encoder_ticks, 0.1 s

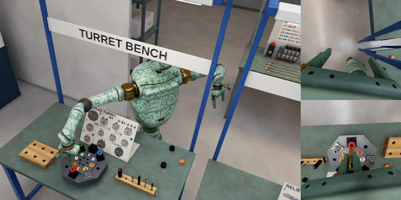R joints 97 93 -87 61 127 -117 50, 288 -731 246, -1 1 -100, -68 -73 0, 11. L joints 73 86 -45 139 133 -125 111, 338 367 330, 31 11 -94, 30 -95 -1, 110. Torso joints 401. Base. Camera 1318 -885 1511, -65 43 -63, 50 86 7
3150,3101,1055,2737,3490,713,2618,11,2883,3031,1535,3627,3560,626,3313,110,401,0,0,2048

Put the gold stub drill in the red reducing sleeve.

3135,3102,1041,2729,3477,754,2588,0,2883,3032,1535,3627,3560,626,3313,110,401,0,0,2048
